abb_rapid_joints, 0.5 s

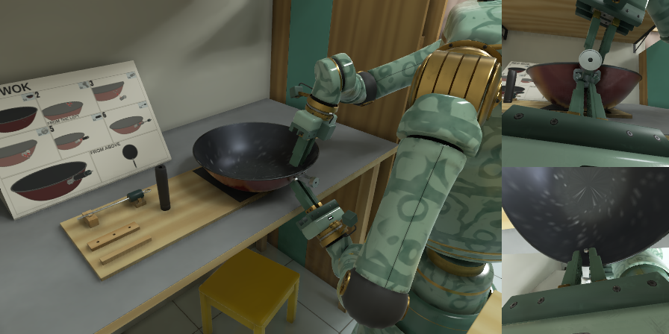R joints 67 -8 -75 103 94 -134 -28, 366 139 117, 24 18 -95, -10 -97 -21, 15. L joints 10 39 -70 98 27 96 -83, 355 152 58, 80 -21 56, -17 -98 -13, 7. Torso joints 286. Base. Camera 24 830 537, 49 -71 -50, -82 -57 1
T_ROB_R: MoveAbsJ [67.3,-8.5,-74.5,103.1,94.0,-133.7,-28.4], vmax, fine, tool0;
T_ROB_R: g_MoveTo 14.6;
T_ROB_L: MoveAbsJ [9.9,38.6,-70.4,97.6,27.4,95.8,-83.4], vmax, fine, tool0;
T_ROB_L: g_MoveTo 7.2;
Set_torso [286.2];
Set_base [0.0,0.0,0.0];

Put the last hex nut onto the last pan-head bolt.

T_ROB_R: MoveAbsJ [65.0,-8.5,-74.6,100.7,89.1,-131.1,-33.1], vmax, fine, tool0;
T_ROB_L: MoveAbsJ [10.3,38.8,-71.0,97.8,27.6,96.1,-83.7], vmax, fine, tool0;
T_ROB_L: g_MoveTo 0.1;
Set_base [-0.2,0.0,0.0];
